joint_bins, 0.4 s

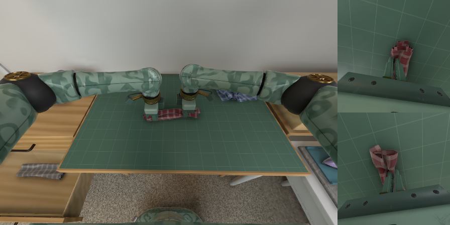R joints 92 20 -95 84 110 -96 4, 537 -76 817, 1 1 -100, -100 1 -1, 5. L joints 93 20 -98 88 110 -94 7, 518 65 816, 1 -1 -100, 100 -1 1, 5. Torso joints 253. Base. Head 0 52. Camera 176 0 1281, 62 0 -78, 0 -100 0

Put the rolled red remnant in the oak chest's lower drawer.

146 136 129 151 147 115 147 15 146 133 130 145 149 115 142 16 128 128 128 128 128 128
